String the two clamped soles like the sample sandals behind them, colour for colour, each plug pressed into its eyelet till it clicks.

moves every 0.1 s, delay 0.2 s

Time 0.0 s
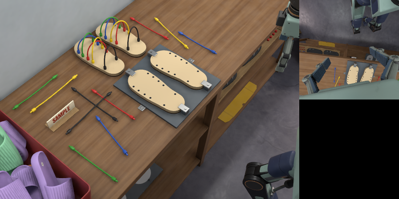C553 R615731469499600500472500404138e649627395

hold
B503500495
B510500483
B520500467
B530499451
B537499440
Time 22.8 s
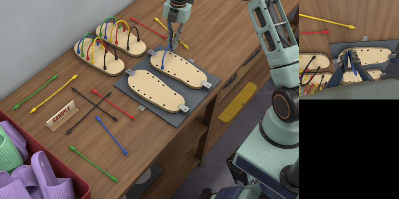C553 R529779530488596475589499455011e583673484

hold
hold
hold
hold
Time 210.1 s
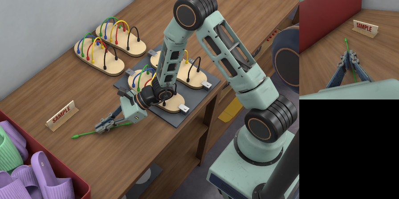C553 R462793436421558480476500597005e536667449

R500500500500500500515
hold
R500500500
R500500500
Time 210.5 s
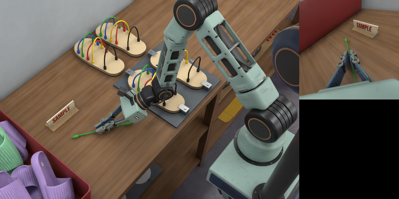C553 R462793436421558480476500597010e536667449

hold
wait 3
R497484500500499501500
R492470499499498503505
R483475495498496507500
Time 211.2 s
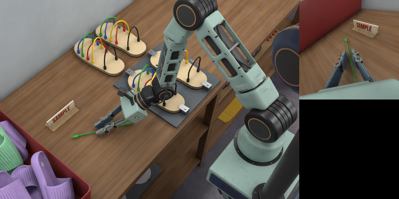C553 R462793436421558480476500597020e536667449

R474492493497495511500
R476506494497496509500
R487513496
R495509498
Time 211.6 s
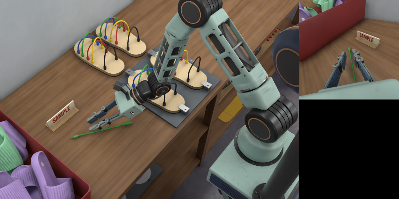C553 R455784435417549475471500596025e538665449

R498504500
hold
hold
R491508497
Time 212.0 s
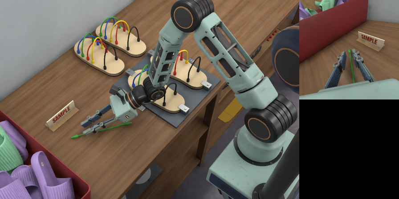C553 R451787434415546473470500595025e535671451

R482514494500499501500
R480515492
R484510494
R491505497
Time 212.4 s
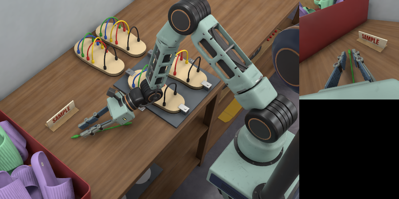C553 R447791432415546472469500595025e532675451

R497502499
hold
hold
R500500500500500500475
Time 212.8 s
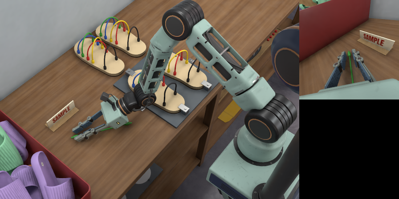C553 R443793431415545472469500595025e529678451

hold
hold
hold
hold
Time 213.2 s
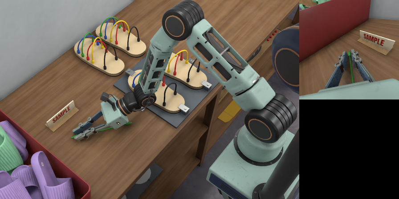C553 R443793431415545472469500595012e529678451

hold
hold
hold
R505487503
R510474507500500499500
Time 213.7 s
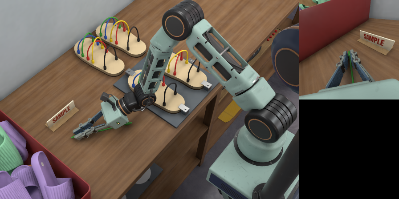C553 R443793431415545472469500595011e529678451

R515465511498499496500
R518462515495497494500
R517466516493494491500
R516471516492493488500
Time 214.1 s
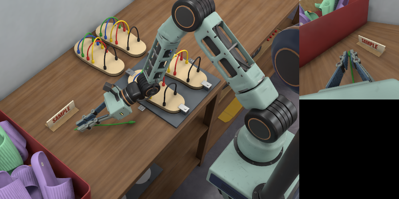C553 R447782434417548471468503595011e535669450

R514475516493493484500
R513476516495493482500
R514473516498493479500
R516471517501494476500
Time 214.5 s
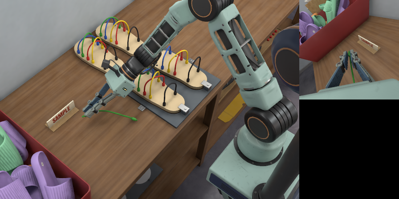C553 R454769441431559458461519590011e545657446

R517468519508495472500
R517468519515495469500
R516469517520496468500
R515472517523497469500
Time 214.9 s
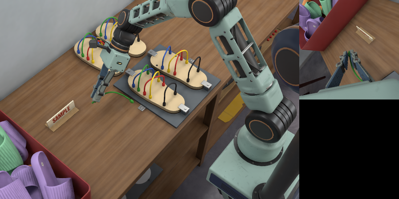C553 R461757448460581458462528588011e544649434

R517473520525497471500
R521474525524496474500
R527475534517496482500
R533480542508497491500
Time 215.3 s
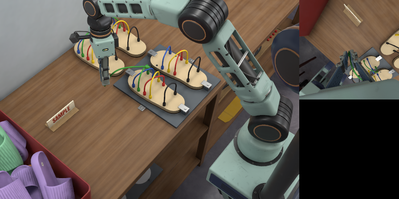C553 R469745456502599488467512594011e537648418

R537491548502498497500
R537503549500497499500
R535516547
R534525544500498500500
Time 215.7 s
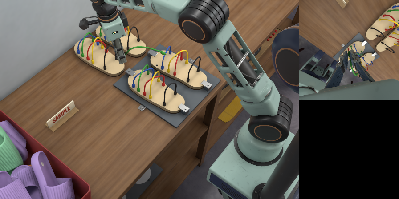C553 R483739475514599499464506593011e537648418

R533533541500497500500
R531538537
R529543533501498499500
R527545529502498498500
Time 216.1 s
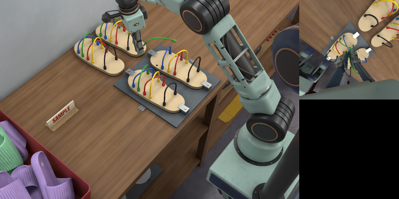C553 R497750494514599499461506592011e539650428

R521543524507499490500
R514538518512499482500
R506532510514498481500
R503526506512498484500
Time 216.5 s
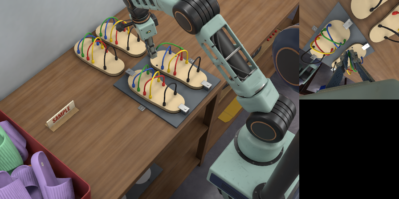C553 R508769506524597505460505592011e535658437

R502520504507499491500
R501515502503500496500
R501508500
hold
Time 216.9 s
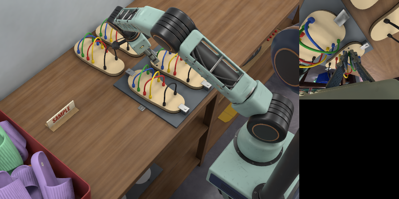C553 R510781508542589518459501591011e521671433

hold
R499500500
hold
R500500500
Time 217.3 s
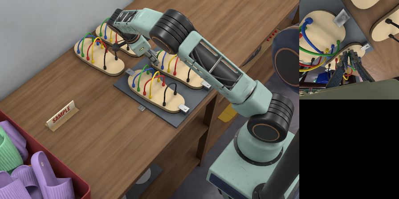C553 R510782508542589518459500591011e520672433

hold
hold
hold
hold
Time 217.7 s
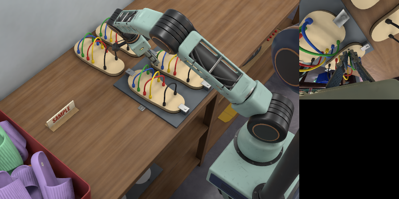C553 R510782508542589518459501591011e520672433

hold
hold
hold
hold
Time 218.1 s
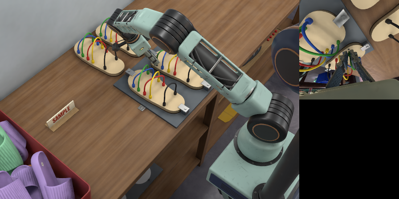C553 R510782508542589518459501591011e520672433

R500501500
R500502500
R499504500
R499505500
R500505500
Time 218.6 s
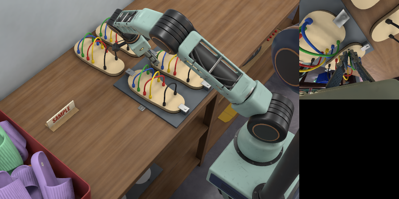C553 R510782508542589518459501591011e520673433

R500505500
R500505500
R500505500
R500506499
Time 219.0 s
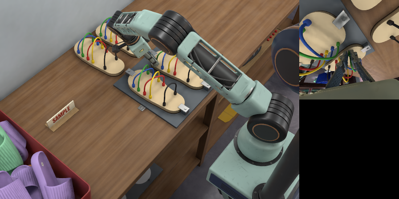C553 R510784508542589518459501591011e520674433

R500507499
R500507499
R500509499
R500510499
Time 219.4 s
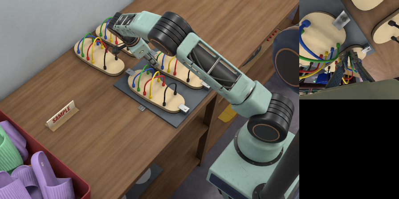C553 R510785508542589519459500591011e519675433

R501511498
R501510498
R501512498
R501514498
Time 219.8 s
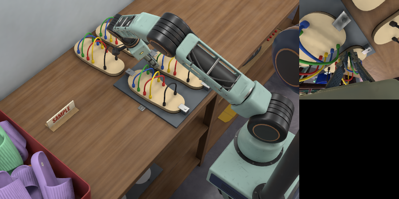C553 R510787508543588519459500591011e519676433

hold
R499501501499500500500
R500501500
hold
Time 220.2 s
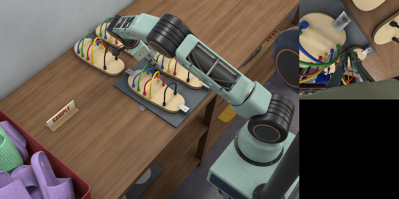C553 R510787508543588520459499591011e518676433

hold
hold
hold
R500501499499500501510
R500501499499500501505
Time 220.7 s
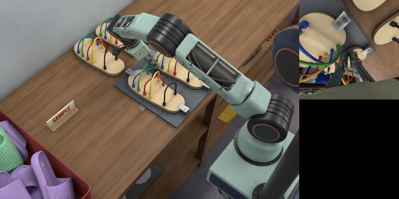C553 R510787508543588519459500591011e518676433

hold
hold
hold
hold
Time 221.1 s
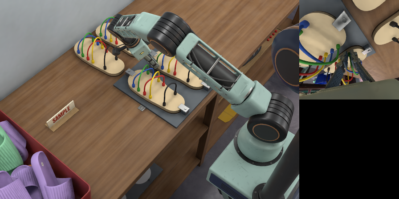C553 R510787508542589519459500591011e519675433

hold
hold
R495486498
R491470497498497499520
R494454499493485497500
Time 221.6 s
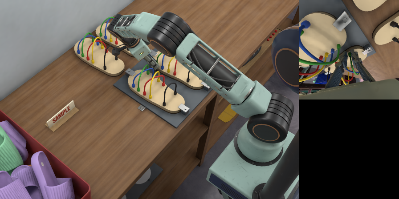C553 R510787508542589519459500591016e519675433

R500449501487473495500
R504452504483464493500
R506461504481460492500
R507467505480458491500
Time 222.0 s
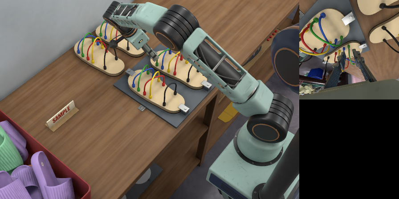C553 R508770507541589519440511579035e524666431

R508469505480457491500
R509470506480456491500
R511472507481457491500
R515475509481458491500
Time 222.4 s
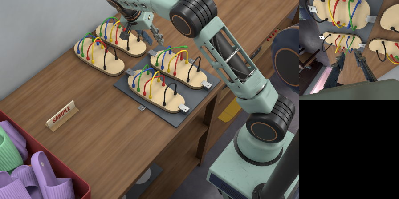C553 R510754510539590520409535523036e534656433

R519478511481457491500
R523486514482456491500
R525495515482456491500
R526506515482457491500
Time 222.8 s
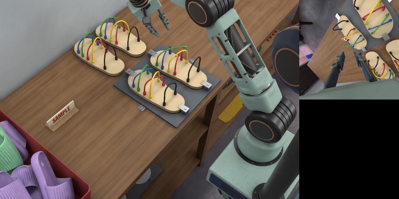C553 R517743513538590520422543455036e544650436

R525512515482457491500
R523516514482457491500
R522519514483456491500
R522526513484456491500
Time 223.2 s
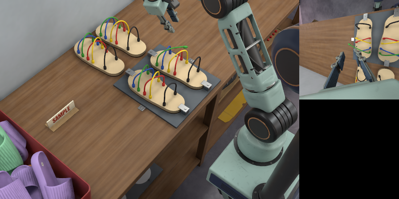C553 R528744520536591521473532409036e552648440

R519532511485459492500
R512537508488469494500
R505539504492479496500
R501531501497489498500
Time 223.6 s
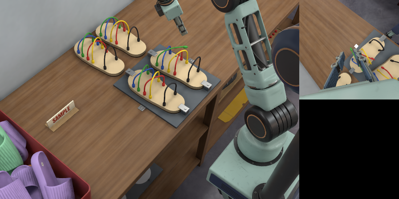C553 R537754526533592522537508408036e558650447

R502521501
R502510501500500500500
hold
hold
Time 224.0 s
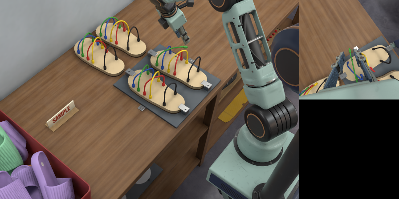C553 R538768527533592522555501417036e557654452

hold
R499508500503501495489
R499516500507501490500
R499520501507501490500
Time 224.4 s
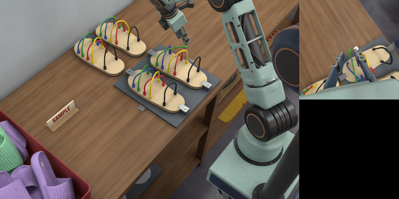C553 R539769527533592522555500416036e557655452

R503518502505501494500
R506515503502500497500
R505511503
R503506502
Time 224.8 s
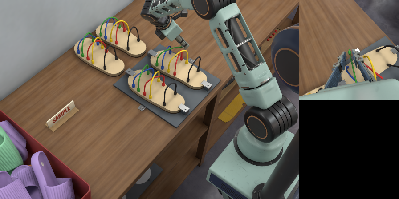C553 R539777527544585528553501415025e548661453

hold
hold
R500500500500500500475
hold
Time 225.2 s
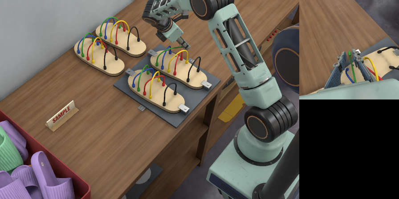C553 R540779528545585529554500416025e547662454

hold
hold
hold
hold
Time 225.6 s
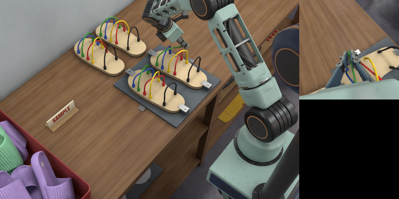C553 R540779528545585529554500416011e547662454

hold
hold
R495490498497499503500
R491482496492498507500
R493488496482495515500
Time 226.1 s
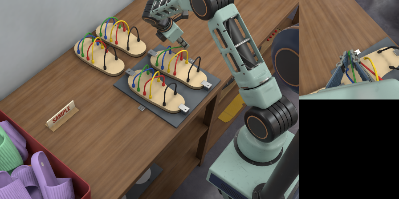C553 R540779528544585528554500416010e547662454

R497501498473491524500
R500507501469489531500
R499508501470488534500e571531544
R498509501472488535500
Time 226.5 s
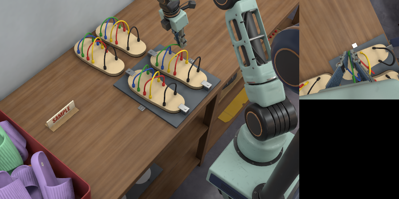C553 R538775527519598505563492423010e562659459

R497510500477490532500
R495510498485494522500
R493510496493497511500
R494506496498499504500
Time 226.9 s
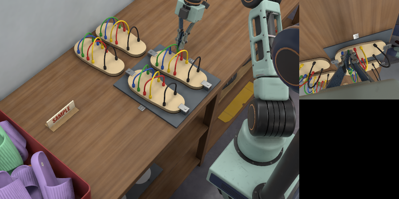C553 R537778528475591468577499437004e587676476

hold
hold
hold
hold
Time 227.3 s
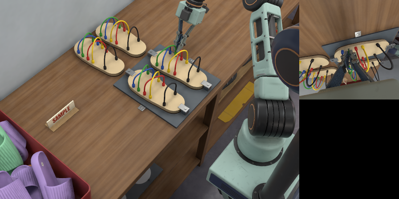C553 R535780527470589465578502438004e590682479

R500500500500500500516
hold
hold
hold
hold
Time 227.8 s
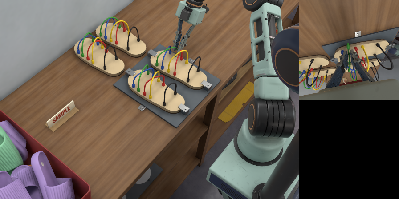C553 R535780527470589465578502438017e590682479

hold
hold
R503488503501500498500
R505475505504502494500
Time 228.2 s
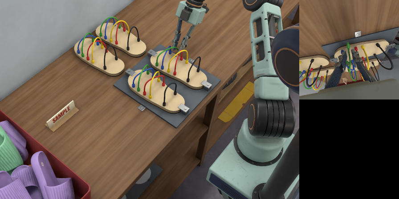C553 R535780527470589465578502438020e590682479

R504471504513506483500
R502476501521510472516
R500478499526512468500
R501479499529513469500
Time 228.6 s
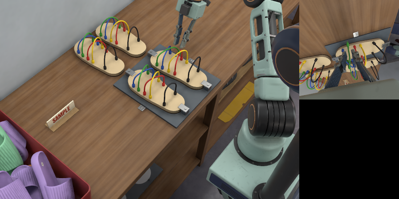C553 R537772528480594473576498435020e587672474

R503486500527511474500
R503496501523509479500
R503507502514505487500
R502511501506502495500
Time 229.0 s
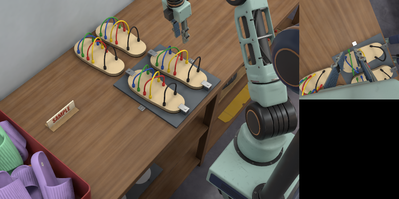C553 R537765527521597511561496421036e566654456

R502508500
R501504500
R500501500
hold
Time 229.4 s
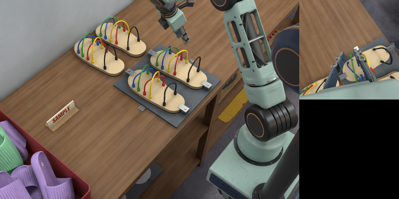C553 R538768527532592522556500417036e558655453

R500501500499499501489
R500508500494498507500
R500516500489497514500
R500522501485497520500
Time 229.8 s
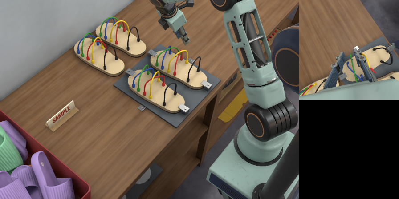C553 R538768527532592521557500418035e559655453

R499524500484496522500
R499523501487496518500
R499521500492498512500
R498518499496499506500
